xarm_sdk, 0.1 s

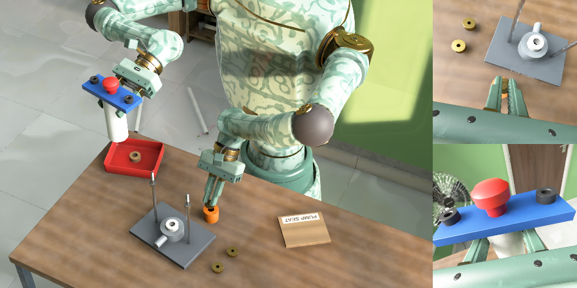R 585 -82 354, 95 6 -31, 6 -100 -1, 48. L 464 123 75, 55 10 -83, 18 -98 0, 11. Base. Camera 1299 878 1394, -53 -47 -70, -67 74 1
right.set_servo_cartesian([584.6, -82.1, 353.9, -177.7, -71.9, 1.5])
right.set_gripper_position(371)
left.set_servo_cartesian([463.9, 123.0, 75.4, -179.9, -34.0, 10.4])
left.set_gripper_position(83)
base.move(0.0, 0.0, 0.0)

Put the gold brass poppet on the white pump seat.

right.set_servo_cartesian([584.3, -82.3, 354.6, -177.7, -72.0, 1.5])
right.set_gripper_position(308)
left.set_servo_cartesian([484.4, 110.5, 92.9, -179.7, -34.3, 7.6])
left.set_gripper_position(61)
base.move(0.0, -0.1, 0.0)
